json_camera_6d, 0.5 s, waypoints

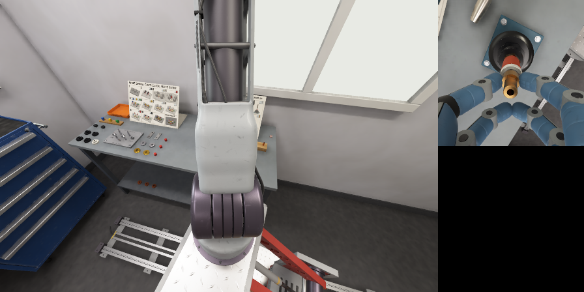R -3 -74 767, 0 68 73, 22 71 -67, 15, tips 18 -15 147, 18 16 146, -18 7 146, -18 -6 146. Base. Camera 1518, 0 -69 -72
{"arm": {"position": [-0.003, -0.074, 0.767], "rotation": [0.976, -0.160, 0.149, 0.219, 0.711, -0.668], "gripper": 0.015, "thumb": [0.018, -0.015, 0.147], "index": [0.018, 0.016, 0.146], "middle": [-0.018, 0.007, 0.146], "ring": [-0.018, -0.006, 0.146]}, "base": [0.000, 0.000, 0.000]}

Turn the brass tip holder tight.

{"arm": {"position": [-0.002, -0.071, 0.765], "rotation": [0.913, -0.298, 0.279, 0.408, 0.666, -0.625], "gripper": 0.027, "thumb": [0.018, -0.022, 0.146], "index": [0.018, 0.024, 0.147], "middle": [-0.018, 0.016, 0.146], "ring": [-0.018, -0.015, 0.146]}, "base": [0.000, 0.000, 0.000]}
